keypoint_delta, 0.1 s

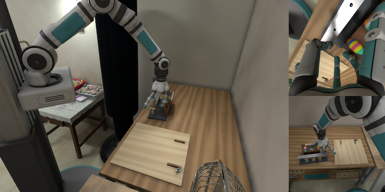R 96 498 863, 0 100 0, 84 0 -54, 39, tips 0 -29 148, 111 -36 130, 16 21 147, -15 22 146, -112 -36 129. Camera 612, 0 46 89, 100 -1 0

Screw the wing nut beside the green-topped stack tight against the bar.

R501500481505500498497500502t500503499i501499499m500501500r501500500l500500500
